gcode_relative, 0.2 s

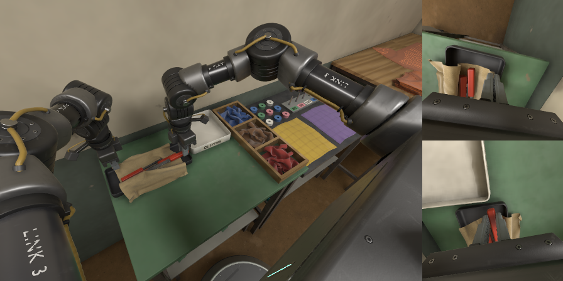R 573 -37 54, 0 0 -100, -100 0 0, 15. L 659 191 46, 0 0 -100, 100 -8 0, 2. Base. Camera 162 175 615, 52 -43 -74, -60 -80 5

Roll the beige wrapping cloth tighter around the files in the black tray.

T1 G91 G1 X-7.0 Y-2.0 Z0.6 A-0.7 B0.1 C-1.0 S7.2
T2 G91 G1 X0.0 Y0.0 Z0.0 A0.0 B0.0 C0.0 S3.4
